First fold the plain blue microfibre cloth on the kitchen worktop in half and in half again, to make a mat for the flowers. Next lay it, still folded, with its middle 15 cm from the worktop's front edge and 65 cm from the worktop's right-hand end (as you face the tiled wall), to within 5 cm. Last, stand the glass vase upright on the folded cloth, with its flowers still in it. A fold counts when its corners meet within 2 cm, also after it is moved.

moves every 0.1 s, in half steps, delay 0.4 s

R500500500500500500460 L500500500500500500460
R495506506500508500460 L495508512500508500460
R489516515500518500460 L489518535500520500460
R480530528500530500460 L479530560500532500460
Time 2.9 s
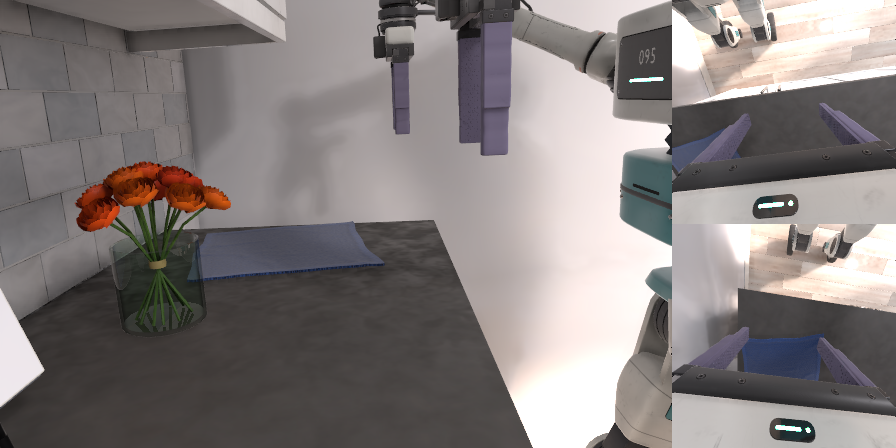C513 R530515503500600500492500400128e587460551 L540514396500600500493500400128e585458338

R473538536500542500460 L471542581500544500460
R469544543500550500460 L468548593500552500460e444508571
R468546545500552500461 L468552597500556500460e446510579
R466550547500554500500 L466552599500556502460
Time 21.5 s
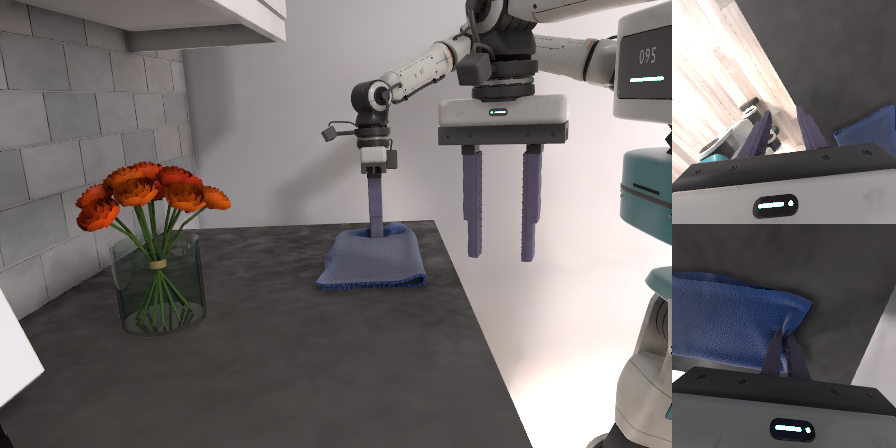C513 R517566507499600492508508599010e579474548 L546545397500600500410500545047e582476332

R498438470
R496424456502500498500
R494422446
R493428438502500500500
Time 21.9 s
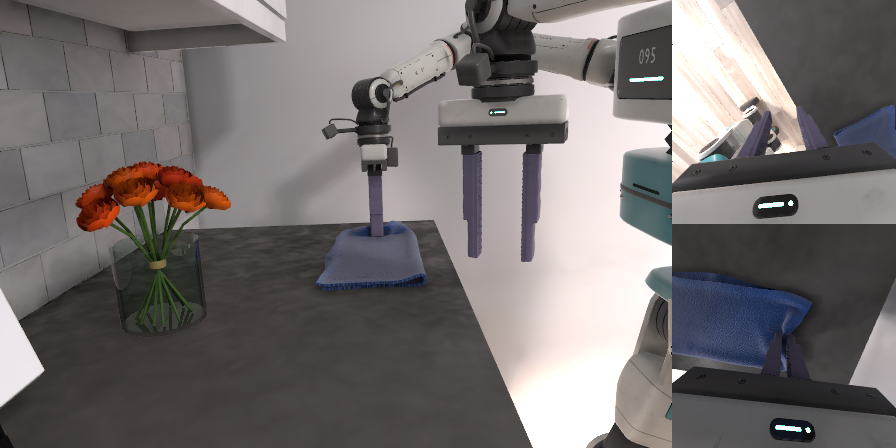C513 R517564506499600493508507599009e579473548 L546545397500600500410500545047e582476332

R494436432502500500500
R494442426502500500500
R491456420504500500500
R491470414
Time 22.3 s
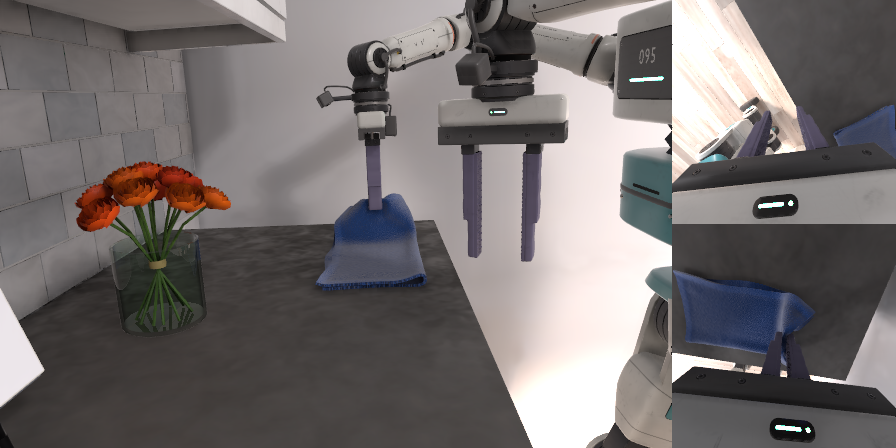C513 R517548496500600494508506600009e578467543 L546545397500600500410500545047e582476332

R493494410502500500500e481498421
R493516412502500502500
R491536416502500502500
R492550424502500500500
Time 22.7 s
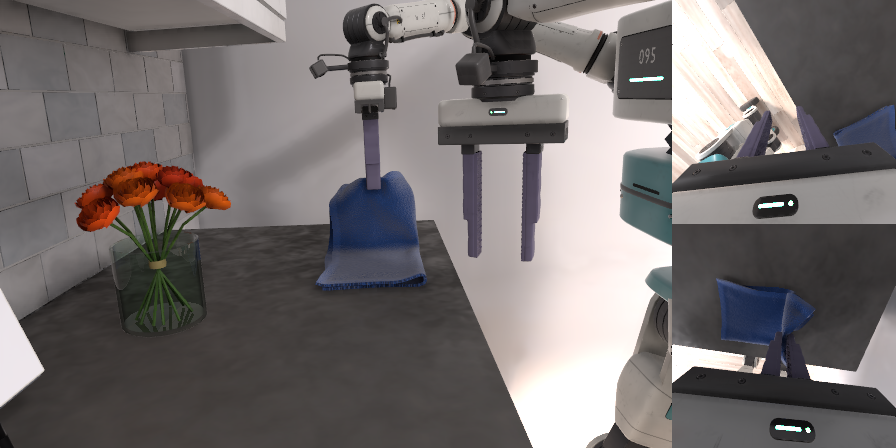C513 R515537479500600497508503600009e574462530 L546545397500600500410500545047e582476332

R493562438502500500500
R494566452
R497562466500500502500
R498556478
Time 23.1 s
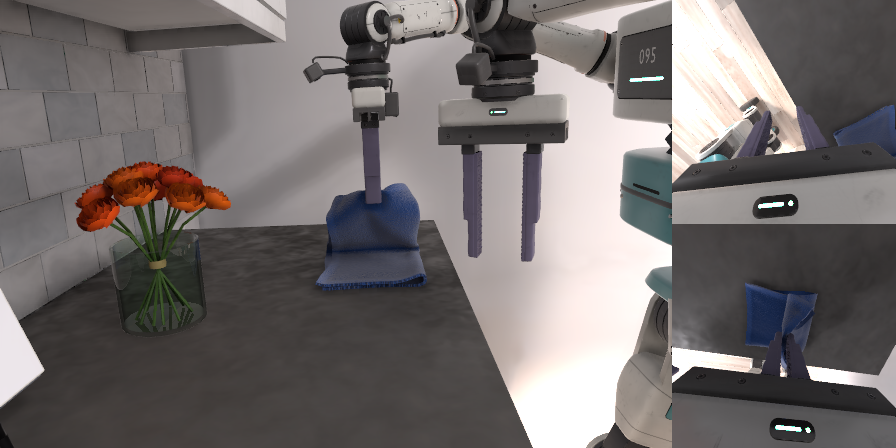C513 R514541460500600499508501600009e570464512 L546545397500600500410500545047e582476332

R499550486
R499542490
R499524492
hold
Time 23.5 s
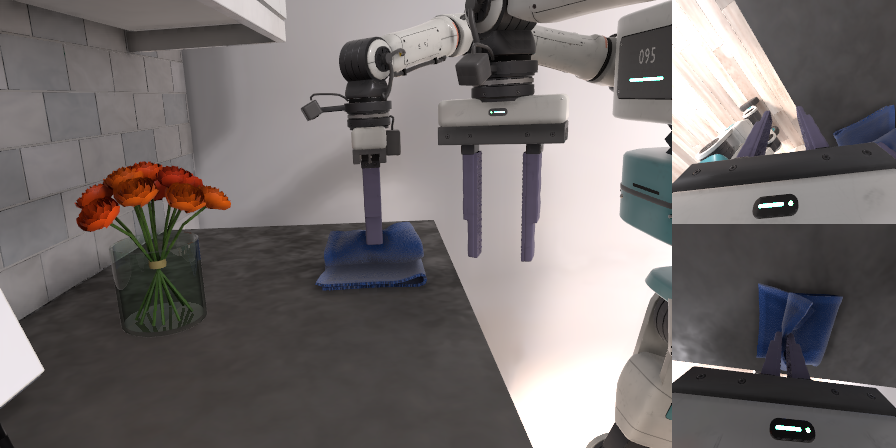C513 R513555451500600500508500600009e567473501 L546545397500600500410500545047e582476332

hold
hold
hold
hold
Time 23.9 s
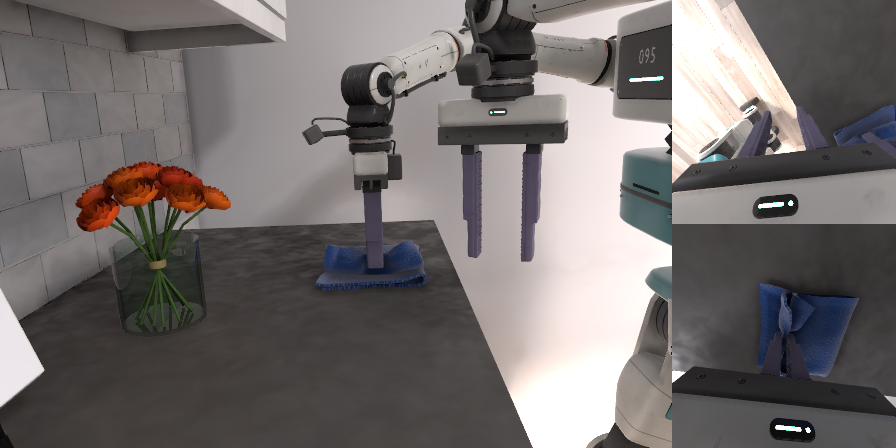C513 R513562449500600500508500600009e566478499 L546545397500600500410500545047e582476332

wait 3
R500502500500500500540
R500502500500500500540
R500502500500500500540
R500500500500500500540
R500500500500500500537
hold
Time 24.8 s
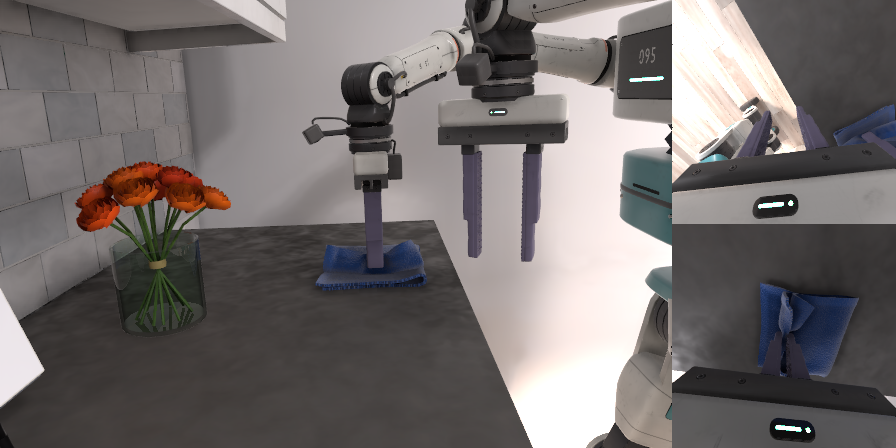C513 R513562449500600500508500600009e566478499 L546545397500600500410500545047e582476332

hold
hold
R500496498
R500480494
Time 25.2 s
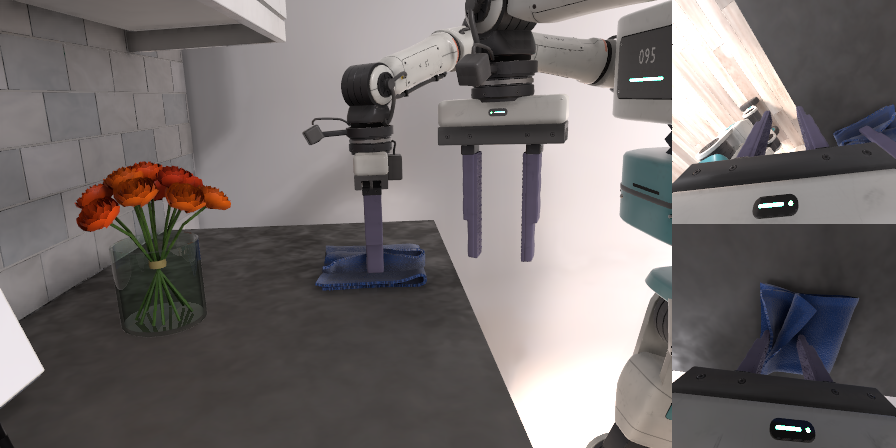C513 R513562449500600500508500600049e566478499 L546545397500600500410500545047e582476332

R499466490
R497460488
R499460490
R499462490
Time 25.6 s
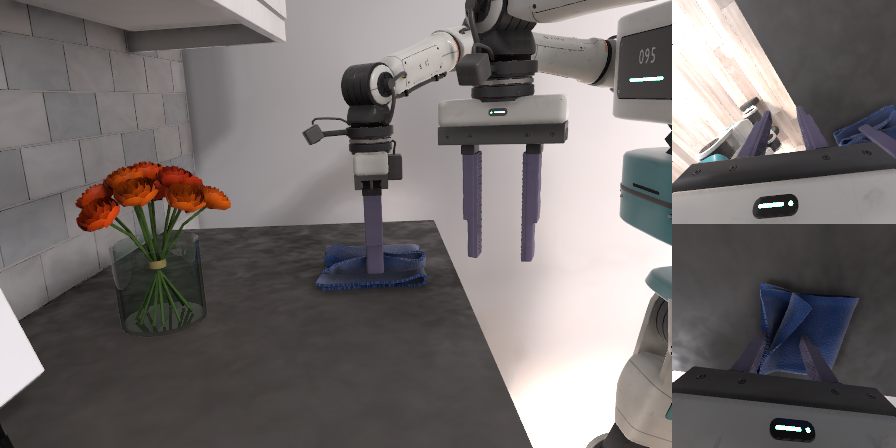C513 R513562449500600500508500600060e567478499 L546545397500600500410500545047e582476332

R499468492
R500484494
hold
hold
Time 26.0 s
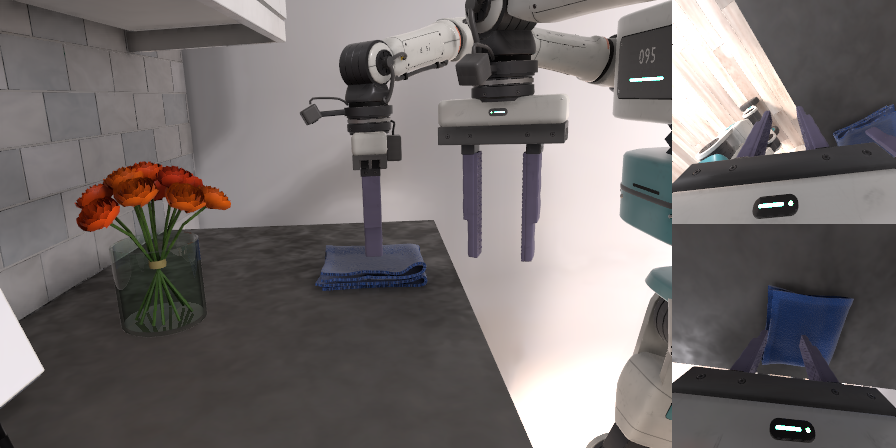C513 R512554447500600500508500600060e568475497 L546545397500600500410500545047e582476332

hold
R508492523 L500500500500500500540
R514484551 L498500504
R521474581 L488500523500502500500
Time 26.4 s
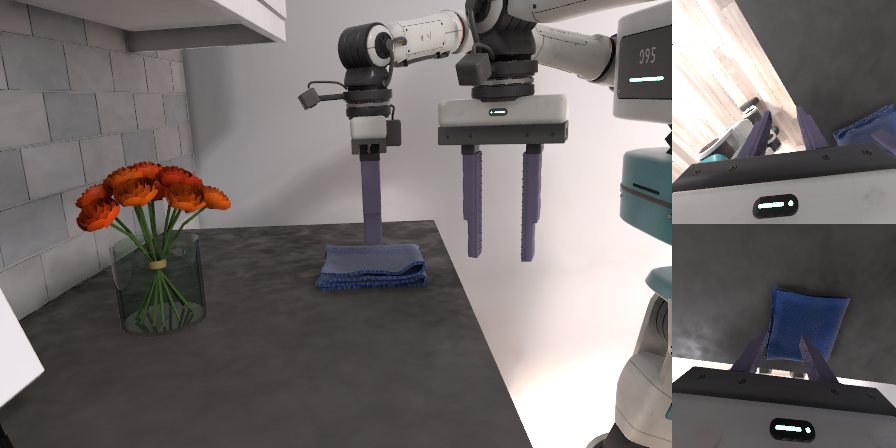C513 R512549445500600500508500600060e568474495 L546545397500600500410500545047e582476332

R532472596e520448599 L474500546500506500500
R543474605 L460502570498508500500
R551476608 L453502586500510502500e440486581
R557480610 L448504595500510502500e445488585
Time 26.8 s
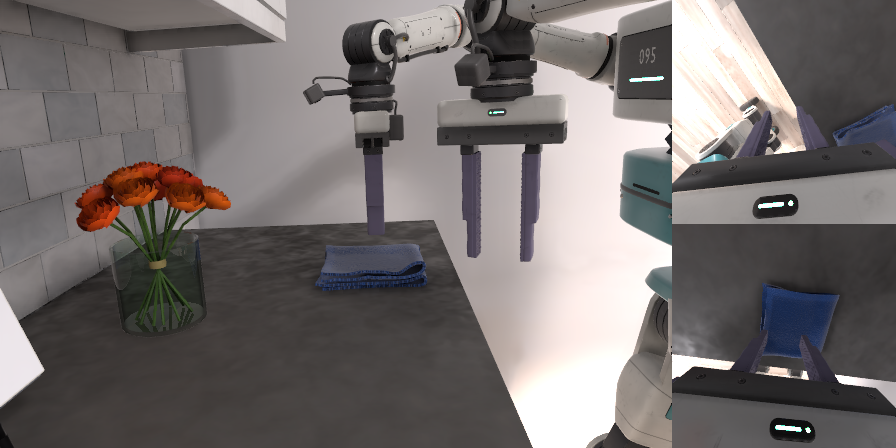C513 R514547453500600500508500600060e568470502 L545545398500600500411500545047e582476332

R559482608 L448508595500510500500e447498593
R561482605 L449512592500510500500e455504592
R559482606 L451516588502510502500
R557482602 L451520586502510502500
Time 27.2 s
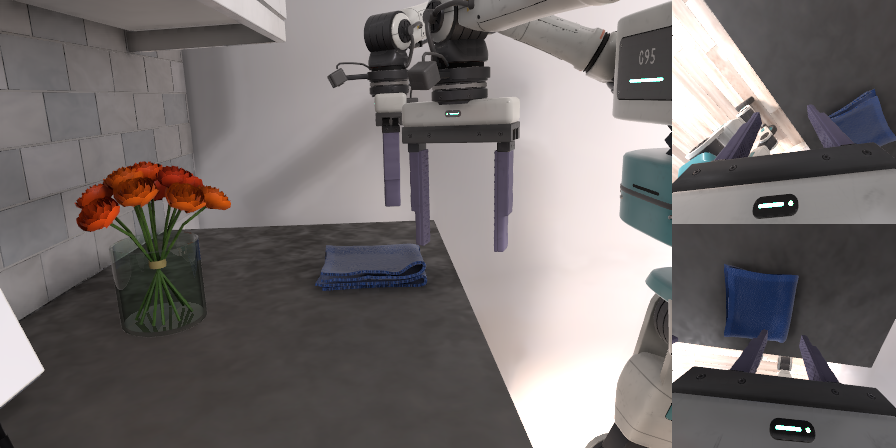C513 R524541476499600499508501600060e575460526 L536545414500600500414500550087e571474345

R552484594 L453524586500510502500
R540488575 L453526584500510502500
R529492554 L454526580500508502500
R514496527 L463526563502506502500e496518577
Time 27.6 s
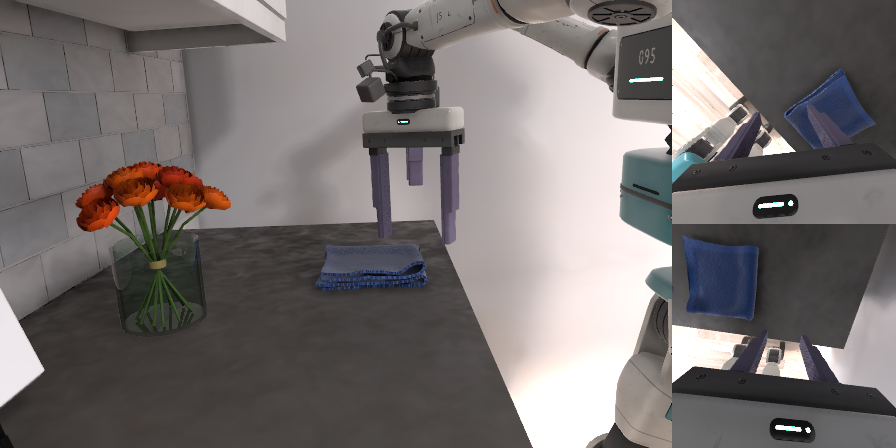C513 R537537498499600499508501600060e588455548 L525548434501600500418501557087e561475365

R505498508 L474528544502506504500
L484532523
L493540509
L494536495
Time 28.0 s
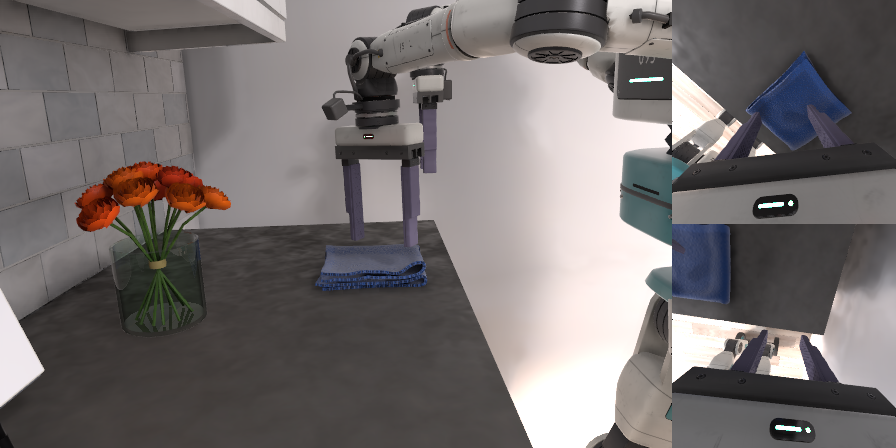C513 R544535513499600499508501600060e600457562 L515554452502600499422502562087e556481387

R500500500 L497530484
L496516470
L493506460
L496504472
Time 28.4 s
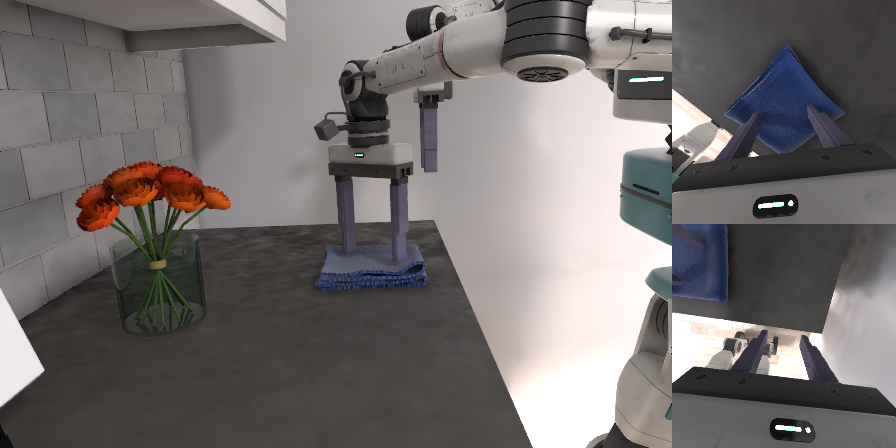C513 R545535513500600500508500600060e601457562 L512561456500600500423500564087e556485395

L499504488
hold
L500504498
L500504494
